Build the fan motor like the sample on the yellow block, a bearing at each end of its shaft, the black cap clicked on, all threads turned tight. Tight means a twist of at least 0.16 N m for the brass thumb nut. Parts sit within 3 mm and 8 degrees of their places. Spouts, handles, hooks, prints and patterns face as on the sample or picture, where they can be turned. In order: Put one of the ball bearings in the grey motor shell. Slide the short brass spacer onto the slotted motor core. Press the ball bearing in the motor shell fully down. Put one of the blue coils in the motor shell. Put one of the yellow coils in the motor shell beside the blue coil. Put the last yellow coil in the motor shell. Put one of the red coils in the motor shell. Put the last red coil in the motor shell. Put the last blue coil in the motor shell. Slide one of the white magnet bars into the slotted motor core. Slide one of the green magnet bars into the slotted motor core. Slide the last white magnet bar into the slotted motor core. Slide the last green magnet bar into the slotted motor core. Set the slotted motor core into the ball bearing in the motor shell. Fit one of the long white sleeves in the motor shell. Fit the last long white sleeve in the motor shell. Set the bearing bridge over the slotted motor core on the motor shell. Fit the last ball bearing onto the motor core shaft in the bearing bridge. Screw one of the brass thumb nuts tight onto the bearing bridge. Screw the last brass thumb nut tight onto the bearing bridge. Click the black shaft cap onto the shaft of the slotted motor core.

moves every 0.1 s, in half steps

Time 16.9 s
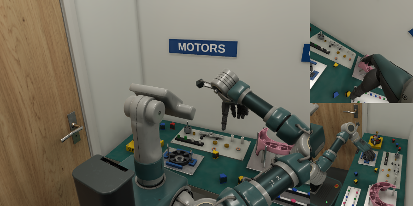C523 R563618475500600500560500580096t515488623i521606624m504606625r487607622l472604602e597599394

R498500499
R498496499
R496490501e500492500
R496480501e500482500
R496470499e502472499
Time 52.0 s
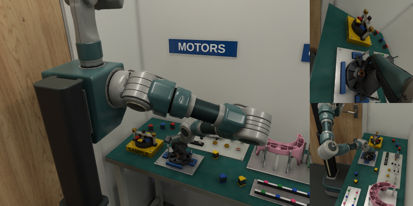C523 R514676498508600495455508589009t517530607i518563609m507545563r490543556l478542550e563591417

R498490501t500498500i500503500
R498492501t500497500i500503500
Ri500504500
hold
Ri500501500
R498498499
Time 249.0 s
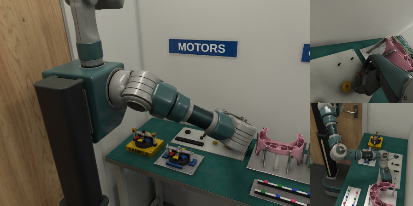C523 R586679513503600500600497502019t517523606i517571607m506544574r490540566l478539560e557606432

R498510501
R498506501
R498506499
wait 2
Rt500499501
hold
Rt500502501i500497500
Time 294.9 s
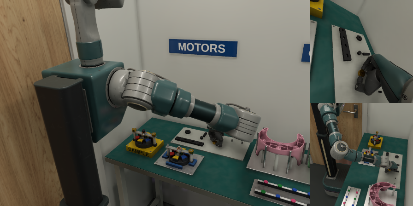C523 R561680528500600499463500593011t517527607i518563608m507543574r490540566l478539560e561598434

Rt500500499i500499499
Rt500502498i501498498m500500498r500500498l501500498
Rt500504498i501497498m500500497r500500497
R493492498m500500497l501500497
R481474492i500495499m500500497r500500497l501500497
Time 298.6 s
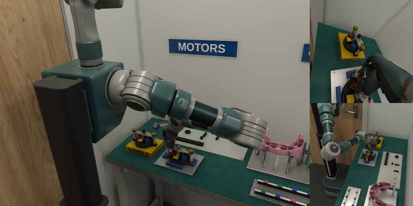C523 R502664506500600499464501593009t519528607i518561607m507545563r490543556l478542551e561596421

R496498518t499500500i500501501
R488498503t499500500i500503501
R481500497t499499499i500504500
R477500500t499500499
R473500507i500501500
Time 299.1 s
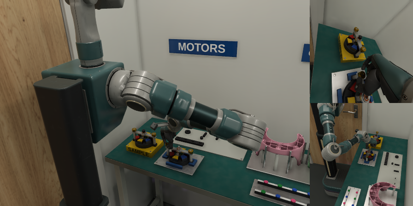C523 R500664506500600499464500593014t518525608i518565607m507545563r490543556l478542551e561598422

R477498508
R495498487t500502498
R516498465t499502498
R520498472t499502498
R515498496t499501500i499501500m500499505r500498504l501498502
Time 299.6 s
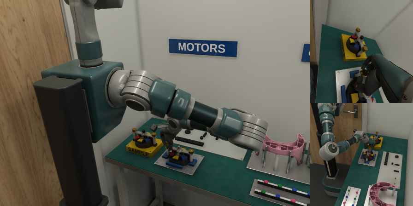C523 R500663502499600500463500593013t518528606i518567609m507545563r490543556l478542551e561596418

R517500508l501498503
R522502507r500498504
R524502498i500497498m500500502
R517500493r500500501l500500501
R498500515i501496498
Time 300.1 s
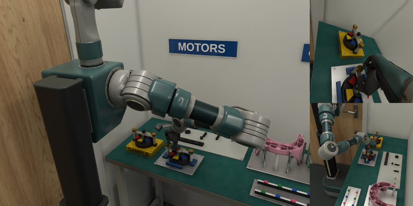C523 R505664503500600500464500593013t518528606i517568608m507544568r490541560l479540554e562594417

R481500536i501496498
R476500527i500498500l500500501
R480500501i500500501m500500502r500500502l500500502
R475500492i500501501
R470500496t503503499m500500502
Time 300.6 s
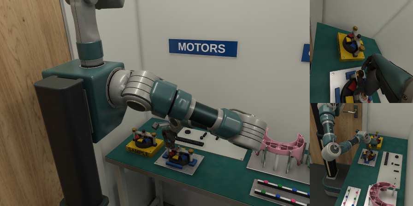C523 R501664506500600499464501593013t515526607i518565608m507544570r490541562l478540556e561598421

R470498504
R475498507t503504498
R495498487
R514500465t500505498
R520500472e511468472
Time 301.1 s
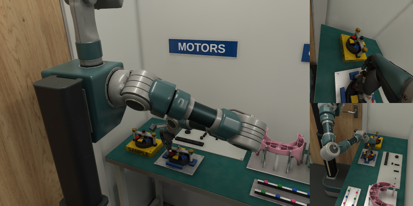C523 R500664503500600500464500593010t519530606i518566608m507544570r490541562l478540557e561598419

R515500496t499500500m500500502r500499502l500500501
R517500508t499498501
R522500507
R522500496i499497499
R517500493t499499500l501499501
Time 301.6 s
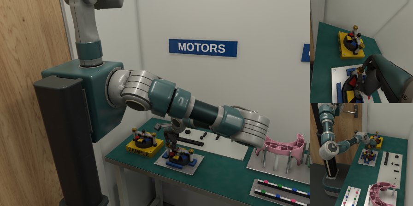C523 R504664503500600500464500593012t518528607i517568608m507544572r490540564l478540557e562594418

R500500515i500495499
R481500536
R476500527i500498499
R480500501t500501500i500501500m500500501r500500501
R476500494
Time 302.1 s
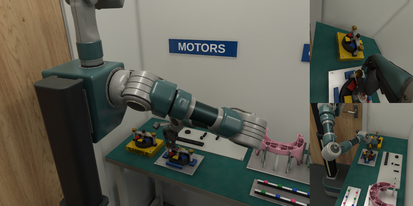C523 R502664507500600499464501593012t515527607i518565607m507544573r490540565l479539558e561597422

R470498496t503503499
R469498502
R475498507t503504498
R495498489
R514500465t500504497
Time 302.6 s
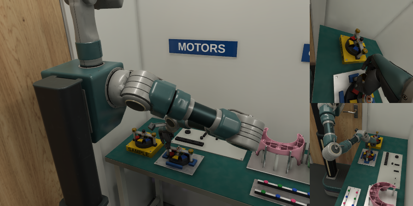C523 R498664505500600500464500593010t519529606i518565608m507544573r491540565l479539558e560599422

R520500472
R515500494t499500500l500500501
R517500510t499498501
R523500508
R524500496i500497499
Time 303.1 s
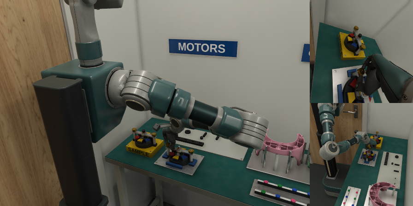C523 R503664504500600500463500593012t518528606i517568608m507544573r490540565l479539559e562595419

R517500493
R498500515i500495498
R481500536
R476500527
R480500501i500501500
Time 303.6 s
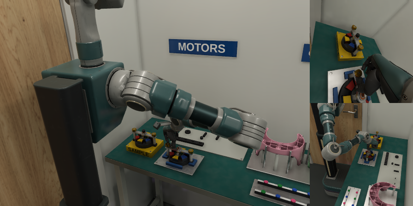C523 R503664507500600499464501593013t516526607i518564607m507544573r490540565l479539559e561597422

R475500492t501503499i500502501
R470500496
R468498504500500500500t503503499
R475498509
R495498487t501504498
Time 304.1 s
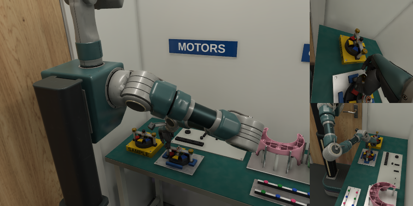C523 R497664506500600499464500593013t519526607i518566608m507544573r490540565l479539559e560600423

R514500465t500505498
R520500472t499504499
R515500496t499500500m500500501
R517500508t499498501
R522500507i499497499
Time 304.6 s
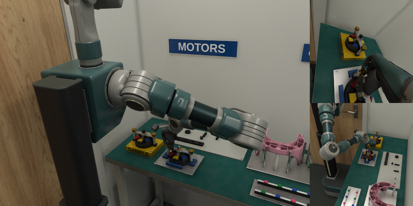C523 R502664504500600500463500593011t518529606i518568608m507544574r490540565l479539559e561596419

R522500496
R517500493i500496499
R498502515
R481502536i501495498
R476500527i500498499e497514530
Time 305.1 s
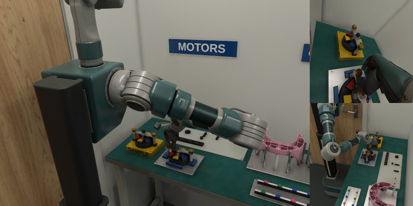C523 R503664507500600499464501593012t517526607i518564607m507544574r490540565l479539559e561597421

R480498501i500501500r500500501
R477498492
R471498493t502502499
R469498502
R473498507t503503498
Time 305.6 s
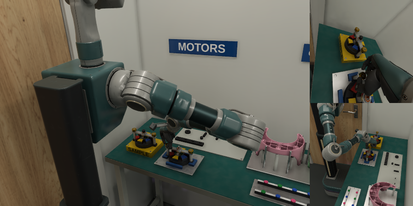C523 R499664506500600499464501593013t518526608i518565607m507544574r491540566l479539559e561598423

R493498487t501504497
R514500465t500504497
R520500472t499503498
R515500496t499500500
R519500509t499499502
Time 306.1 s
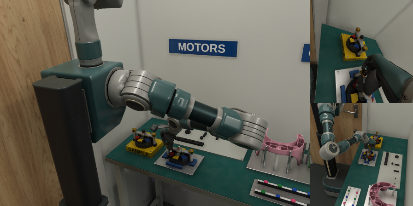C523 R501664503500600500463500593011t518530605i518568608m507544574r491540566l479539559e561596419

R522500507
R522500496i500497499
R518500489t500499500i500496499
R512500489
Ri501495499
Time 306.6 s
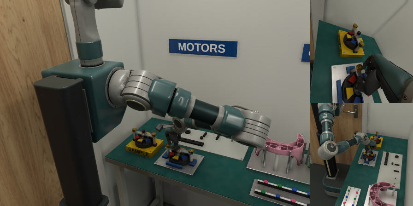C523 R506664503500600499464501593012t518528606i517568608m507544574r491540566l479539559e562593417

Ri501494499
Ri501494498
hold
hold
R483502521
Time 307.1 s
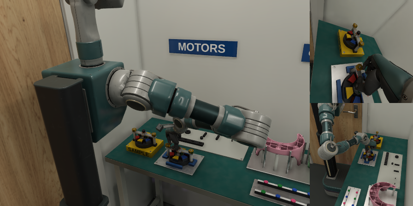C523 R506664503500600499464501593012t518528606i517566608m507544574r491540566l479539559e562593417

R471502541
R470500529
R480498501i500501500
R477498492t501503499i500503501
R471500493
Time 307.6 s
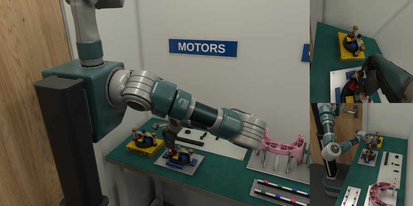C523 R501664506500600499464501593012t515527607i518564607m507544574r491540566l479539559e561597422

R469498502
R473498507t503503498
R493498489
R514498465t500503498
R520500472
